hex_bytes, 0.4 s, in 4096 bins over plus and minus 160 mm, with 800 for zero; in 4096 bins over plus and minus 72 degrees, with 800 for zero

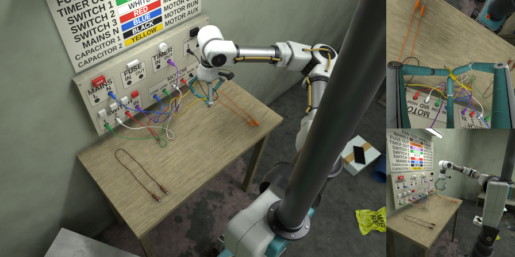R 60 860 773, -1 100 -3, -78 -3 -62, 9, tips 0 -9 166, 10 6 166, -11 5 167. Base. Camera 1036, 1 80 60, 100 -1 0

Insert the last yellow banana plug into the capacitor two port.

60353A6CB8D5635464FFF80080080080080080080C8037FD800800800
